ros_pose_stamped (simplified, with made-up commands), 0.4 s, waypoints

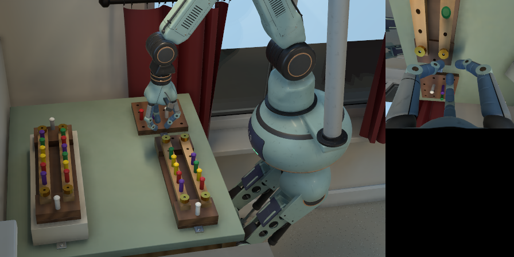R 375 50 113, 0 1 -100, 92 -39 -1, 25, tips 0 -21 146, 18 10 146, -18 11 146. Base. Camera 659 1476 1155, -21 -78 -59, -97 22 5
pose: {position: {x: 0.3754, y: 0.0504, z: 0.1130}, orientation: {x: -0.835, y: -0.550, z: 0.000, w: 0.004}}
gripper: {position: 0.0254}
thumb: {thumb_x: 0.0000, thumb_y: -0.0205, thumb_z: 0.1463}
index: {index_x: 0.0182, index_y: 0.0104, index_z: 0.1463}
middle: {middle_x: -0.0176, middle_y: 0.0106, middle_z: 0.1459}
base: {forward: 0.0000, left: 0.0000, turn_left: 0.000}

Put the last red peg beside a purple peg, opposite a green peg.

pose: {position: {x: 0.4052, y: -0.1070, z: 0.0832}, orientation: {x: -0.890, y: -0.456, z: 0.000, w: 0.000}}
gripper: {position: 0.0253}
thumb: {thumb_x: 0.0000, thumb_y: -0.0206, thumb_z: 0.1463}
index: {index_x: 0.0187, index_y: 0.0109, index_z: 0.1465}
middle: {middle_x: -0.0174, middle_y: 0.0106, middle_z: 0.1459}
base: {forward: -0.0002, left: 0.0000, turn_left: 0.000}
